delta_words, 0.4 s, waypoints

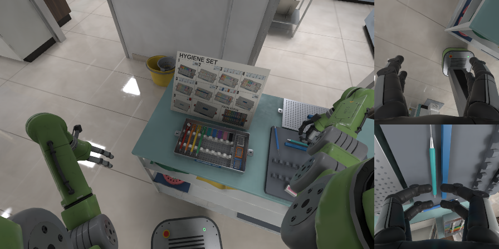R 524 720 383, -30 95 -12, -33 -23 -91, 13, tips 18 -15 130, 18 14 131, -18 14 130, -18 -14 130. L -369 651 244, 0 100 0, 100 0 10, 126, tips 18 74 147, 18 -74 147, -18 -74 147, -18 74 147. Base. Head -6 57. Camera 1639, 0 84 54, 100 0 0

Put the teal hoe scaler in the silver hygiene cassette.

R left 8 down 35 away 4 tipaway 0 open 1t500500500i500501500m500500500r500500500 L right 0 B500500500
